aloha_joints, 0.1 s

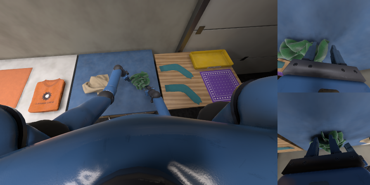R joints -10 -13 93 8 -38 -11, 477 -125 847, 64 20 -74, -30 95 0, 35. L joints -11 30 46 16 -66 -56, 616 54 849, 14 -28 -95, 88 47 -1, 48. Torso joints 803. Base. Head -6 67. Camera 88 -6 1704, 38 -4 -92, -11 -99 0
[-0.195, 0.531, 0.800, 0.271, -1.148, -0.979, 0.51, -0.178, -0.233, 1.628, 0.136, -0.670, -0.200, 0.37, 0.803, 0.000, 0.000, 0.000, -0.106, 1.174]

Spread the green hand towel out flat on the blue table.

[-0.203, 0.578, 0.666, 0.280, -1.061, -0.995, 0.51, -0.181, -0.187, 1.549, 0.140, -0.637, -0.203, 0.37, 0.803, 0.000, 0.000, 0.000, -0.106, 1.174]
